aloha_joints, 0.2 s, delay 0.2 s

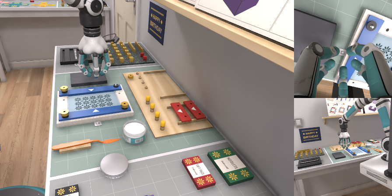R joints -8 11 111 0 58 150, 525 65 71, -1 0 -100, -79 -61 0, 34, tips 0 -25 146, 24 -8 146, 15 20 146, -14 21 146, -24 -8 147. Torso joints 505. Base. Camera 230 -668 462, 51 66 -55, 81 -58 6
[-0.136, 0.196, 1.933, 0.004, 1.019, 2.614, 0.21, 0.000, -0.025, 0.146, 0.024, -0.008, 0.146, 0.015, 0.020, 0.146, -0.014, 0.021, 0.146, -0.024, -0.008, 0.147, 0.505, 0.000, 0.000, 0.000]

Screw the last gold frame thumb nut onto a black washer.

[-0.115, 0.441, 1.614, 0.003, 1.084, 2.354, 0.22, 0.000, -0.025, 0.146, 0.023, -0.008, 0.147, 0.015, 0.020, 0.147, -0.014, 0.021, 0.146, -0.024, -0.008, 0.147, 0.505, 0.000, 0.000, 0.000]
